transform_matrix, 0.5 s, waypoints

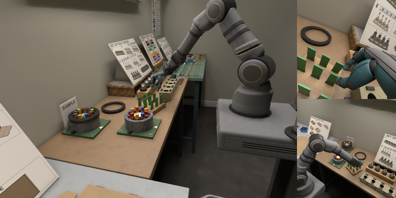R 507 -208 925, 14 27 -95, 90 -44 2, 13, tips 13 22 105, 12 57 105, 6 36 62. Base. Camera 223 745 1274, 30 -87 -38, -95 -31 -5
matrix: 0.411 0.900 0.145 0.507 0.860 -0.436 0.265 -0.208 0.302 0.015 -0.953 0.925; gripper: 0.013; thumb: 0.013 0.022 0.105; index: 0.012 0.057 0.105; middle: 0.006 0.036 0.062
base: 0.000 0.000 0.000

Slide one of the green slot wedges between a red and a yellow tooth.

matrix: 0.420 0.895 0.148 0.509 0.856 -0.445 0.263 -0.207 0.301 0.016 -0.954 0.911; gripper: 0.005; thumb: 0.013 0.028 0.105; index: 0.012 0.052 0.105; middle: 0.006 0.037 0.062
